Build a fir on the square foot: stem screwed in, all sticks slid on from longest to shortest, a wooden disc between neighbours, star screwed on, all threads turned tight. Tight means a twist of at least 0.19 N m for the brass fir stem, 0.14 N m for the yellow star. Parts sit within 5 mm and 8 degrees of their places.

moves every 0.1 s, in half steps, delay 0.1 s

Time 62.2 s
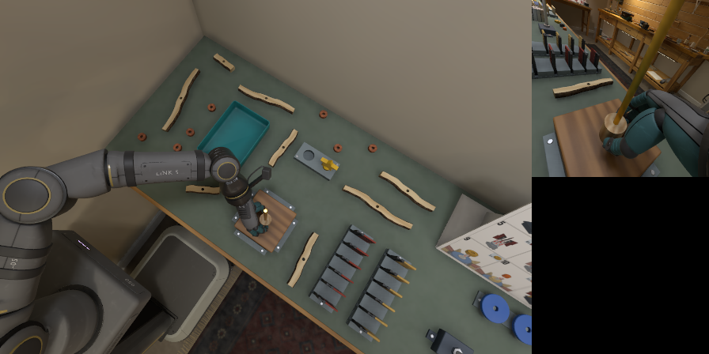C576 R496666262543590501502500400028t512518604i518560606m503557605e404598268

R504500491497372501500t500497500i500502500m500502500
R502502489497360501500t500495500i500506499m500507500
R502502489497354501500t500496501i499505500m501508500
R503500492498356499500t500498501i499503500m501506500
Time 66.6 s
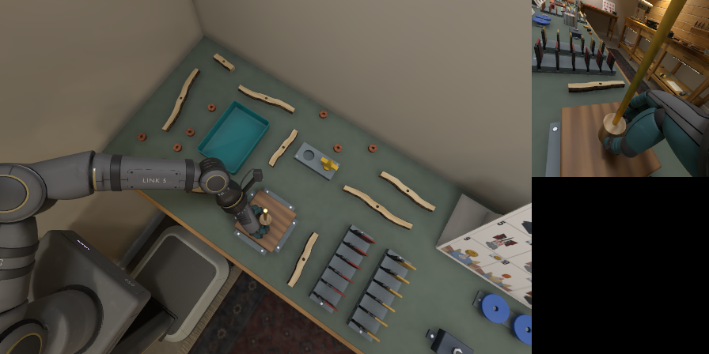C576 R496666261541591506511501401025t512519604i518558606m504555605e399594269

R504500505497544498500t501500500i500498500m500499500
Rt500498501i500499500m500500499
Rt500497500i500500499m500501499
Rt500498500i500501500m500502500
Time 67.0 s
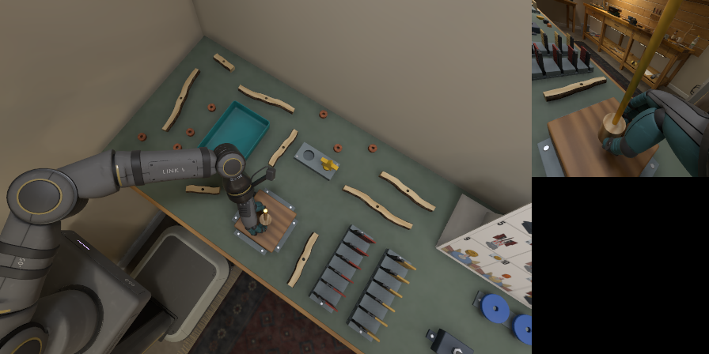C576 R496666262542590494485500401028t512517604i519559606m504556605e406601268

Rt501497500i500502500m500502500
Rt501495500i500506500m500508501
R502498501500500500500t500498500m500509500
Rt500499500m500506500
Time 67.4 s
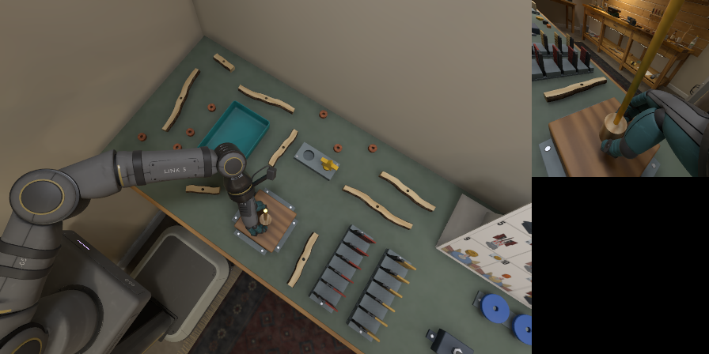C576 R496666262542590493485499401036t513513604i519563606m504561605e407601268

Ri499501500m500502500
hold
hold
R501500498500480500500
R500500496500456500500
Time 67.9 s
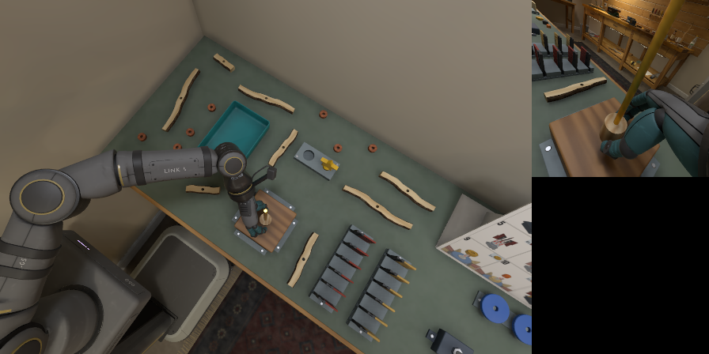C576 R496666262542590493485500401040t513513604i518565606m504565605e407601268

R502500494500426500500
R500498493500402500500
R502498489500378500500
R503500488497362501500
